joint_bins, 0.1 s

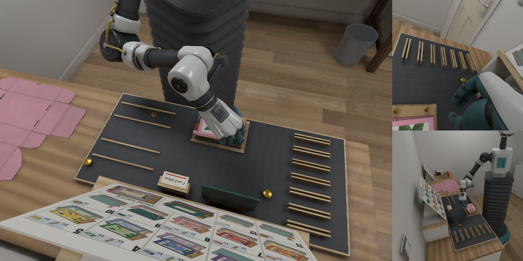R joints -3 35 118 35 -68 18, 441 -317 126, 5 17 -98, 100 3 6, 11, tips 15 35 123, 23 61 125, 6 62 124, -10 40 65, -21 39 59. Torso joints 428. Base. Camera 648 -627 725, -40 35 -85, 69 73 -3

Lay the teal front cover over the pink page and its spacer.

125 134 126 126 134 146 48 128 128 128 128 128 128 128 128 128 128 128 128 128 128 129 128 128 128 128
